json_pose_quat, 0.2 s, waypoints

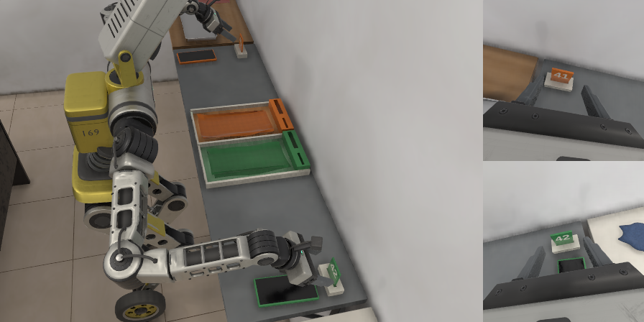R 453 -554 950, 76 0 -65, 0 -100 0, 74. L 452 514 950, 77 0 -64, 0 -100 0, 74. Base. Camera 106 -987 1845, 19 65 -73, 97 -22 6
{"right": {"position": [0.453, -0.554, 0.950], "rotation": [0.000, -0.907, -0.002, -0.421], "gripper": 0.074}, "left": {"position": [0.452, 0.514, 0.950], "rotation": [0.000, 0.906, 0.002, 0.423], "gripper": 0.074}, "base": [0.000, 0.000, 0.000]}

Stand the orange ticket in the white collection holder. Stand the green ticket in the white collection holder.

{"right": {"position": [0.456, -0.554, 0.948], "rotation": [0.000, -0.907, -0.001, -0.421]}, "left": {"position": [0.455, 0.514, 0.947], "rotation": [0.000, 0.906, 0.001, 0.422]}, "base": [0.000, 0.000, -0.001]}
